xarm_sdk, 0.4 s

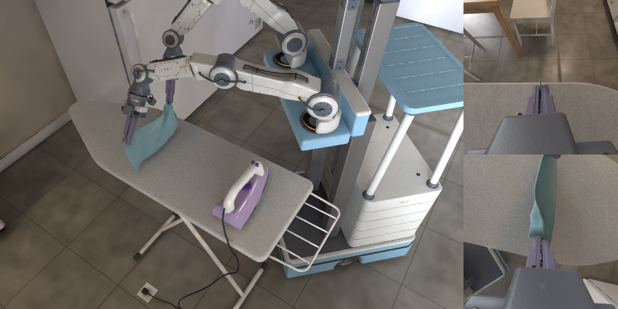R 780 -124 1023, 22 28 -94, 80 -59 1, 2. L 948 76 1031, 40 48 -78, 76 -65 0, 2. Camera 731 1100 2035, -10 -66 -75, -98 19 -3
right.set_servo_cartesian([780.0, -124.4, 1023.5, 179.4, -20.6, 53.7])
right.set_gripper_position(19)
left.set_servo_cartesian([947.6, 76.2, 1030.8, -179.7, -38.8, 49.6])
left.set_gripper_position(23)

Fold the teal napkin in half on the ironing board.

right.set_servo_cartesian([779.8, -124.2, 1023.5, 179.4, -20.6, 53.7])
right.set_gripper_position(1)
left.set_servo_cartesian([947.6, 76.5, 1031.0, -179.7, -38.9, 49.7])
left.set_gripper_position(17)
